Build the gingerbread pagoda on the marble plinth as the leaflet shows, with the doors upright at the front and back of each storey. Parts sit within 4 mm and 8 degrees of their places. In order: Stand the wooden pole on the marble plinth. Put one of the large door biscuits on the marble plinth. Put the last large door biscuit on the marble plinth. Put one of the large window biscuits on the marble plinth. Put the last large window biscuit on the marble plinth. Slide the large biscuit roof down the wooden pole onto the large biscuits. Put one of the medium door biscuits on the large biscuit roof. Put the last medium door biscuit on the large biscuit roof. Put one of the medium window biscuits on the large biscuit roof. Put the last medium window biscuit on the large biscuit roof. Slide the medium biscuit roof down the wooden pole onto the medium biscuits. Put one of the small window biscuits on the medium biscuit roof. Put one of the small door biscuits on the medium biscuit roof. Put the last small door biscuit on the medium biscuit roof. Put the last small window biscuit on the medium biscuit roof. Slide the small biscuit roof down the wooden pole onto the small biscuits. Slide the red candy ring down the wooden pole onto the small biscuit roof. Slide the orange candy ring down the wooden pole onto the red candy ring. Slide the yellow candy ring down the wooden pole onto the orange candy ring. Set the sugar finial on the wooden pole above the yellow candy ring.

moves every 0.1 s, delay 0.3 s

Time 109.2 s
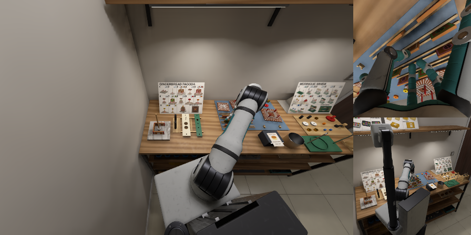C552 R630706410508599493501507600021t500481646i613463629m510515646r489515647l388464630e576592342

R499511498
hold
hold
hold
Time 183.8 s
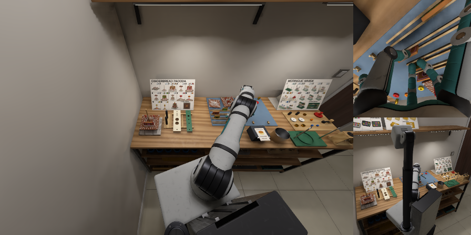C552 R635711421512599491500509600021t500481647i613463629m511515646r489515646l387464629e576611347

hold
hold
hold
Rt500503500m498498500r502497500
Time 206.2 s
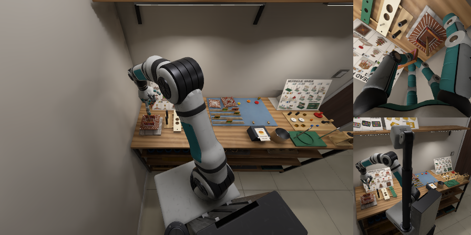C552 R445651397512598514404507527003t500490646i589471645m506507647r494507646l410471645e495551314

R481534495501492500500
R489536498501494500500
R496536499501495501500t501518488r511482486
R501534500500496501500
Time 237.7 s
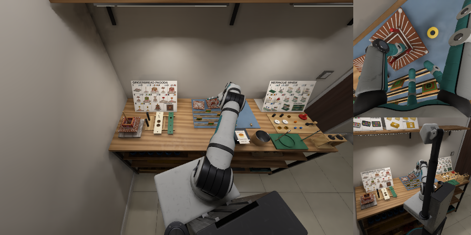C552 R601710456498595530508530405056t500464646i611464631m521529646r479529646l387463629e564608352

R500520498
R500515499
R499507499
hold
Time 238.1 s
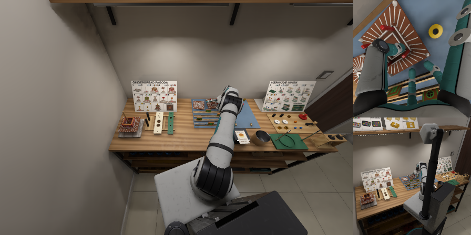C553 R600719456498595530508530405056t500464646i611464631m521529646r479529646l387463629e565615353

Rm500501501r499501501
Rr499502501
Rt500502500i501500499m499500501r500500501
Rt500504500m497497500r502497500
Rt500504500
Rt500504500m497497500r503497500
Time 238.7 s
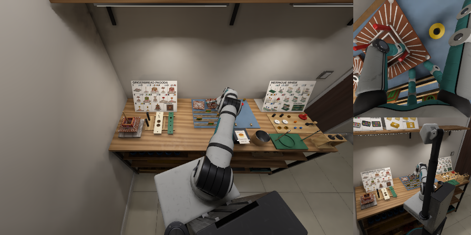C552 R601721456498595530508530405055t500464646i611464631m521528646r480528646l387463629e565616353

Rt500505500m498497500r500501500
Rm501501500
Rt500503500m501501500
Rt500509496i501500499m495492497r505492497l502501502
Rt500518491i498501501m489485493r510485493l506502505
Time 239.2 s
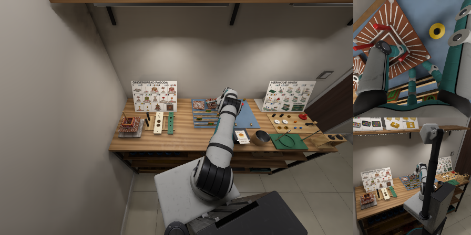C552 R600721456498595530508530405050t500468647i610464632m519527647r481528646l387463629e565616353

Rt500524487i496501504m486481489r513481490
Ri495502504m488482490r511483491l506502505
Ri495501503m491483491l506502505
Ri495501503m492483492r509483492l506502505
Ri494502504l506502504
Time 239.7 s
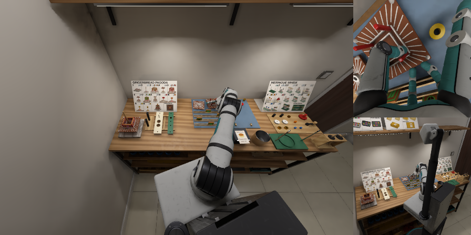C552 R600721456498595530508530405043t500470646i605466636m515525645r484525645l393465634e565616353

Ri494502504m493482492l506502504
R500498498i494502504r508483492l507502504
R500492498i495502503l507502504
R499483498500499500500
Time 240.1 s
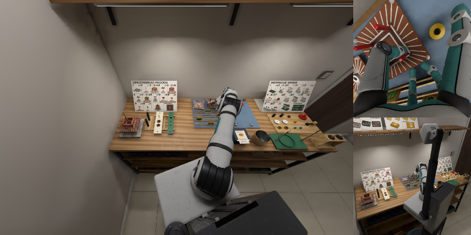C552 R600721456498595530508530405043t500470646i598468641m515525645r484525645l400468640e565616353

R495469497500495500500m493482492l505502503
R487460494500491500500i498501501l504501502
R472458488500488500500
R458460482500487500500i498501501r507482492
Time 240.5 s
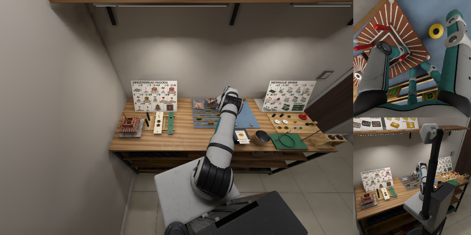C553 R600715455497595530511530405043t500470646i593470643m516524645r484525645l407470644e564610352

R449463479500488500500
R446466478500489501500
R444469477500488501500i498500501m494482492r506482492l501501500
R443471476500488501500
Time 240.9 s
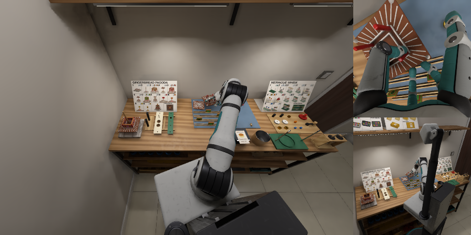C553 R584699449492595529527530409043t500470646i592471644m516524645r484524645l410470645e558587349

R442474476499488500500
R441476476499488500500
R440479475500488501500m495481492
R440481475500488501500
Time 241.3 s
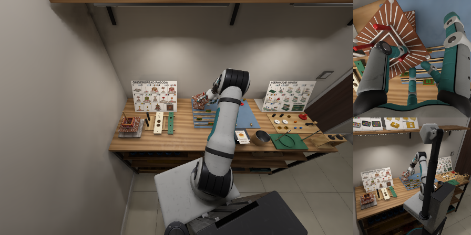C552 R560687440488595528542530415043t500470646i590471645m516524645r484524645l411471645e547569341

R440482475499488501500
R439483475499487501500
R440484476500487501500
R441485476500487501500
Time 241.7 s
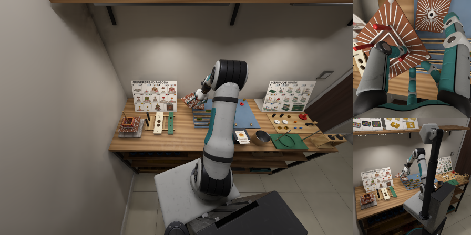C552 R535679430483595525557530423043t500470646i590471645m516524645r484524645l411471645e536557333

R442486476500487501500m495481492r505481492
R444486477500487501500
R446487478500488501500
R448487479499488501500
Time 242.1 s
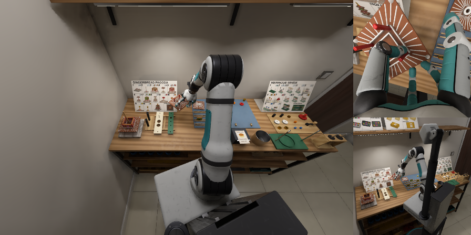C552 R513673421479595522569530434043t500470646i590471645m516524645r484524645l411471645e529552327

R450488479499488501500
R451488480500488501500
R452488480500489501500
R454488481500489501500
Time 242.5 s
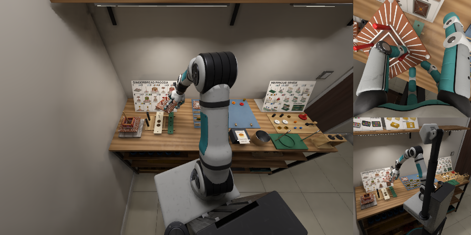C552 R487668411475595516581530449043t500469646i590471645m516523645r484524645l411471645e520547320

R455488482500490501500m496482492r504482492
R456489482500490501500
R457489482500490501500
R458489482500490501500
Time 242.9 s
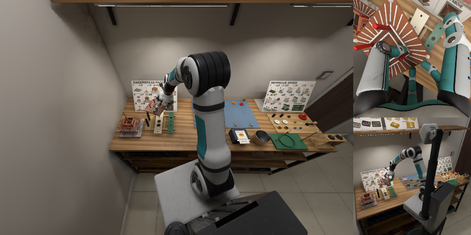C552 R469664403473595513587530461043t500469646i590471645m516523645r484524645l411471645e515546317

R459489483500491501500
R460490483500491501500m497481492
R461490484500491501500
R462490484500492501500
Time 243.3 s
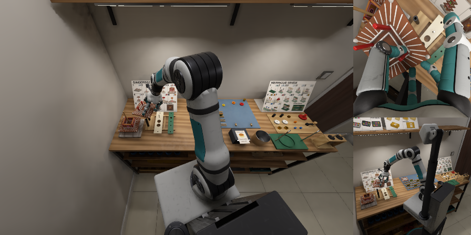C552 R448659395471595509592530476043t500469646i590471645m516523645r484523645l411471645e508546313

R463490484499492501500
R463491485499492501500r503481492
R464491485500493500500
R465490485500493500500
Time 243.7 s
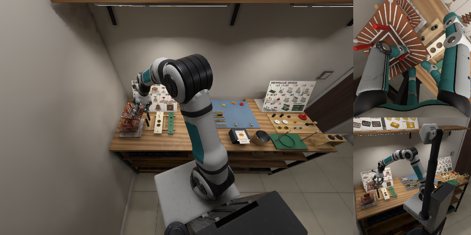C552 R431656388470595505595530487043t500469646i590471645m517523645r484523645l411471645e502547312

R467491486500493501500
R472492488500495501500t500524487m497482493
R484495492500497501500
R495497497
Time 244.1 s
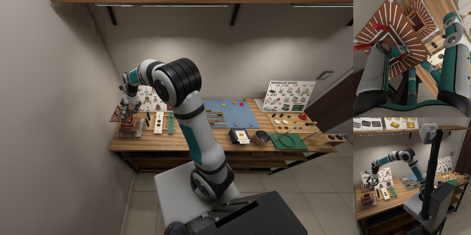C552 R415652382470596502595530498043t500469646i590471645m517523645r483523645l411471645e496550312

hold
hold
hold
hold
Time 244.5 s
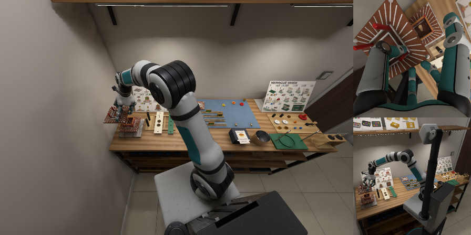C552 R411651381470595501595530500043t500469646i590471645m517523645r483523645l411471645e494550312

R501503509
R501509520m498482493r502482493
R501514529499501501500
R500515532
R500515532499500500500
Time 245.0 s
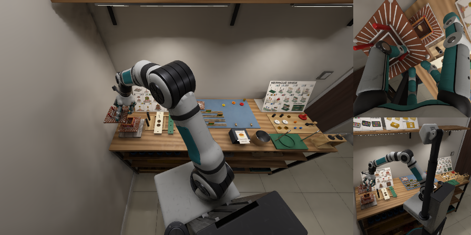C552 R410653383470595501595530500043t500469646i590471645m517523645r483523645l411471645e492553315

R500514529
R501512519
R501509508
R501507501
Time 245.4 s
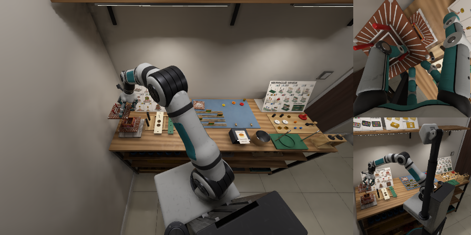C552 R410660397470595499595530499043t500469646i590471645m517523645r483523645l411471645e488563324

R501505499
hold
hold
R502499499
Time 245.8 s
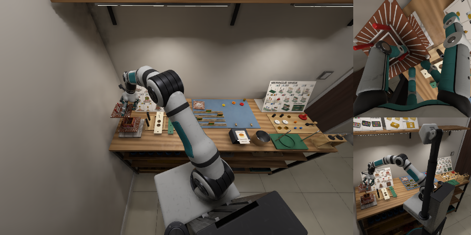C552 R410664400470595499595530499043t500469646i590471645m517523645r483523645l411471645e487565327

Rt500525487m499482493
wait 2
R501512499
R501526499
R501538499
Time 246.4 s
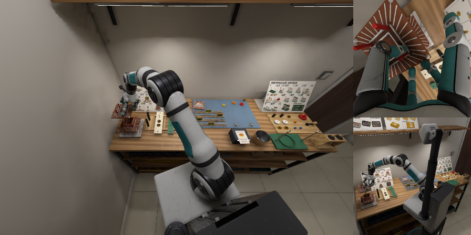C552 R410665400470595500595530499043t500469646i590471645m517523645r483523645l411471645e487565327

R501541500
R502541500
R502535500
R502525499
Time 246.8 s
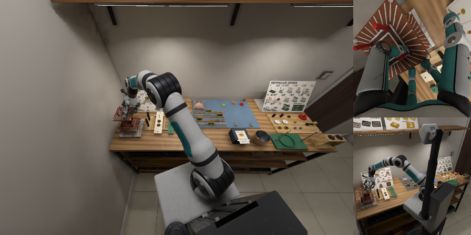C552 R409677400470595499595530499043t500469646i590471645m517523645r483523645l411471645e484571330

R502516499m500482493r501481492
R502510499
R502506499
R501502499
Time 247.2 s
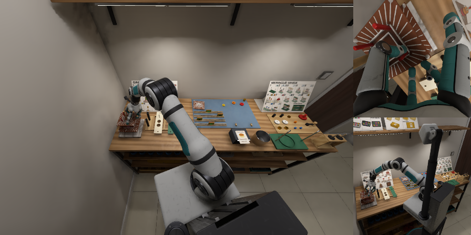C552 R410691400470595499595530499043t500469646i590471645m517523645r483523645l411471645e482577333

hold
hold
hold
Rt500513494m498492497r502492497
